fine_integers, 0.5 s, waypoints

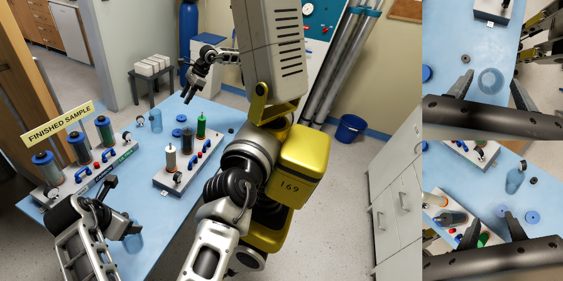R 446 -204 224, 30 36 -88, 77 -64 0, 48. L 286 325 146, 1 -47 -88, -100 -1 0, 72. Base. Camera -17 498 717, 31 -69 -66, -88 -47 8
44568,-20397,22389,-25924,-12100,-6455,4812,28601,32522,14637,19609,-19358,4961,7158,0,0,0

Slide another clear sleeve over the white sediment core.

44554,-20385,22390,-25925,-12106,-6455,4812,28598,32508,12238,19635,-19365,4934,7158,-12,3,-1
